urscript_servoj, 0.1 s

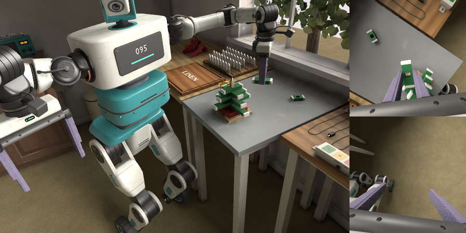R joints 32 107 -12 122 -66 100 -152, 289 -418 252, 0 0 -100, 0 -100 0, 128. L joints 78 79 -67 112 -88 101 54, 389 402 163, 1 0 -100, 36 -93 0, 28. Torso joints 302. Base. Camera 831 -490 653, -63 55 -55, 71 70 -11
servoj([0.5614, 1.8730, -0.2036, 2.1311, -1.1485, 1.7412, -2.6605]) # right
rq_move(0) # right
servoj([1.3656, 1.3769, -1.1618, 1.9469, -1.5404, 1.7696, 0.9366]) # left
rq_move(200) # left
set_torso([0.302])
set_base([0.000, 0.000, 0.0000])

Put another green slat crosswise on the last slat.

servoj([0.5633, 1.8736, -0.2049, 2.1317, -1.1483, 1.7406, -2.6606]) # right
servoj([1.4079, 1.4132, -1.1028, 2.0937, -1.4337, 1.8445, 0.7523]) # left
rq_move(253) # left
set_base([0.000, 0.000, -0.0002])
